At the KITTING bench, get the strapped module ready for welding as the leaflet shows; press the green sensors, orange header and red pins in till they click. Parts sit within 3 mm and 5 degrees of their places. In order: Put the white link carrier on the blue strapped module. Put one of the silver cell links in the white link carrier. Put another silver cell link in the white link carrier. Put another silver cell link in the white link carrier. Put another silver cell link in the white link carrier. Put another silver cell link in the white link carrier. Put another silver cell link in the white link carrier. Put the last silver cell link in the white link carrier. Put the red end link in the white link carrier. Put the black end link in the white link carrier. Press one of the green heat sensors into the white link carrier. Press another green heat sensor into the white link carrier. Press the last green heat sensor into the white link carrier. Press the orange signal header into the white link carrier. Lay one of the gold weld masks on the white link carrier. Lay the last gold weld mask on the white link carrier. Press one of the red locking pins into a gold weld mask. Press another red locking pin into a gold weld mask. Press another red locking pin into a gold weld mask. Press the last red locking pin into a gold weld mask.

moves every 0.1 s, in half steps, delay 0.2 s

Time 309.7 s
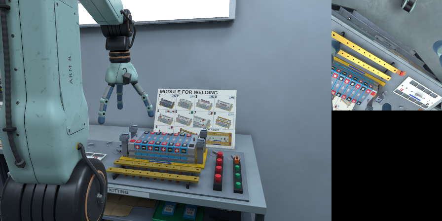C517 R468554421500600501402500517142t500418647i571541647m429541647e459466338

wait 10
B504502499
B515506496
B529512493
B541517490
B550521488
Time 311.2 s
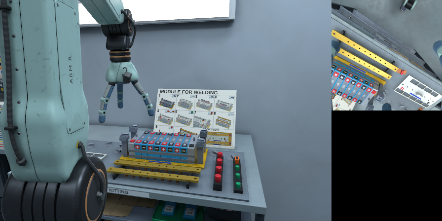C517 R468554424500600502402500518142t500418647i571541647m429541647e459466340

B553522486
B551521487
B545519489
B535515491
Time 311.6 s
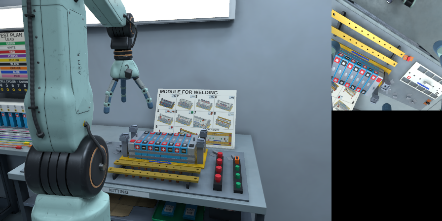C517 R466554448500600501402500522142t500418647i571541647m429541647e454466361

B522509494
hold
hold
hold
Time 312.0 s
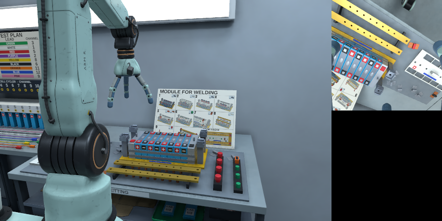C517 R465554463500600501403500524142t500418647i571541647m429541647e451466379

hold
hold
hold
hold
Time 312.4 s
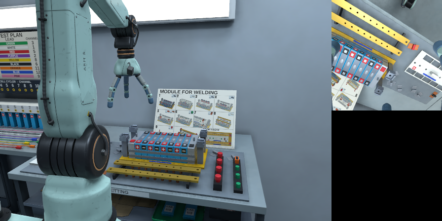C517 R466554461500600501403500524142t500418647i571541647m429541647e452466378

hold
hold
R498500502t500501500i499500500m501500500
R491500504500496500500t500512500i490494500m510494500
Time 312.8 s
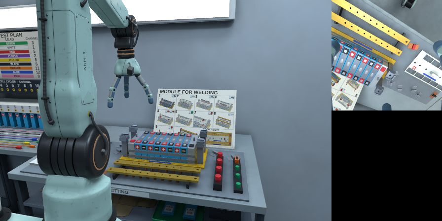C517 R466554461500600501403500524142t500418647i571541647m429541647e452466378

R482500509500492500500
R464512515500482500500t500510499i491495499m509495499
R447528522500470500500t500507499i491495499m509495499
R435540527500464500500t500506500i490495500m510495500
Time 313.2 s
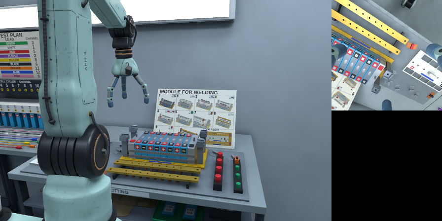C517 R463554463500600501402500520125t500429647i561535647m439535647e452466379

R431546529500462500500t500506500i490494500m510494500
R431548529500460502500t500506500i489494500m511494500
R431548529500460502500t500507500i490494500m510494500
R433550529502462502500t500508500i490494500m510494500
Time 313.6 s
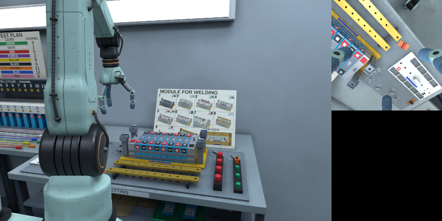C517 R449563469501600500400501492103t500437647i550529647m450529647e452468386

R433552529502462500500t500508500i490494496m510494496
R433552529500462500500t500509500i490494492m510494492
R433550527500462502500t500509500i488493487m512493487
R433552527502462502500t500511497i490494490m510494490
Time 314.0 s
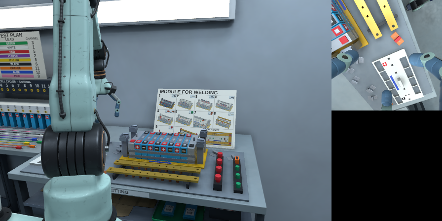C517 R434574475501600500407501464077t500447646i537522645m463522645e449470398

R435554527502462502500t500512493i490494494m510494494
R435554527500462502500t500512489i495497498m505497498
R435552527500464502500t500512489i495497499m505497499
R435554527502464500500t500510493
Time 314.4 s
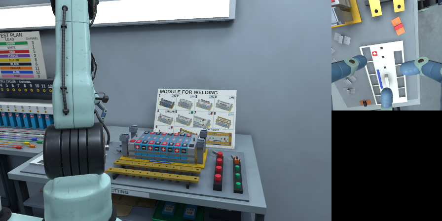C517 R419586481500600500421500439048t500461642i525514633m475514633e443475410

R435556527502464500500t500507497
R437556528500464502500t500506499
R437556528500464502500t500495502i496498498m504498498
R437558528502464502500t500501500i489494494m511494494
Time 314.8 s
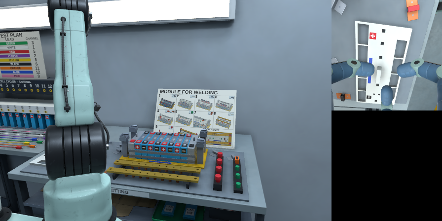C517 R405598487501600500441500419035t500473633i521512633m479512633e435483421

R437558526502464500500t500503499i501500500m499500500
R444556523502470500500m497502502
R453552519502476502500i506503503m494503503
R469540514500486502500
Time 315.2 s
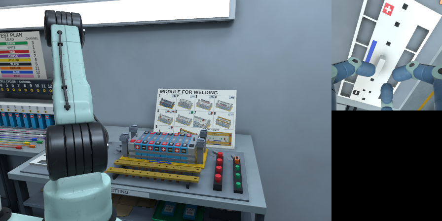C517 R391611493501600500465500406026t500475633i517509630m483510630e426494431

R482526507
R493512503
R500504500502500500500
hold
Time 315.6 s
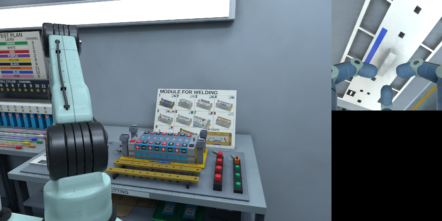C517 R385618496500600499473499404031t500476632i521512632m479512632e420501437

hold
R500516498
R499534496
R498542498
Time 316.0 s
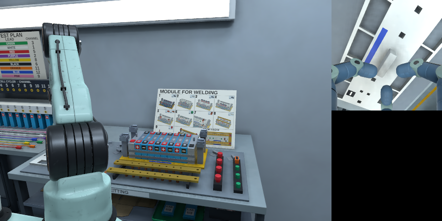C517 R385619496500600500473500404031t500476632i521512632m479512632e420501437

R500540498
R500524500
hold
hold
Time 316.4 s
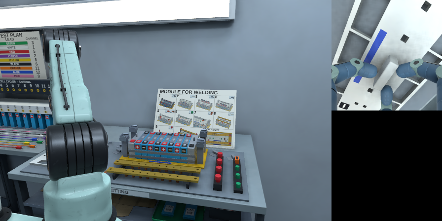C517 R385627495500600500473500404031t500476632i521512632m479512632e419505439

Rt500505500i496498500m504498500
hold
Rt500505500i496498500m504498500
Rt500503500i496498500m504498500
Rt500503500i500500501m504498500
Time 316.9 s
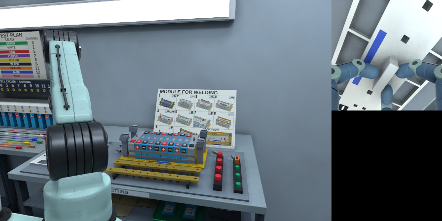C517 R385628495500600500473500404025t500480632i518510632m482511632e418506440

Rt500498500i501500500m504497500
Rm504497500
Rm505496500
Rm505496499
Rt500503499i496498498m504497497
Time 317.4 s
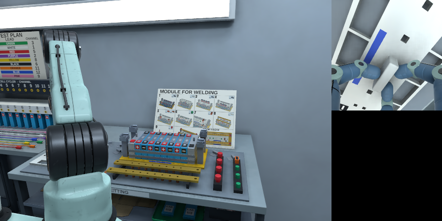C517 R385628495500600500473500404022t500481632i517510633m486509633e418506440

Rt500509495i488493492m511493490
Rt500514491i482490486m517489483
Rt500515490i484490487m517488483
Rt500517490i489490491m512487488
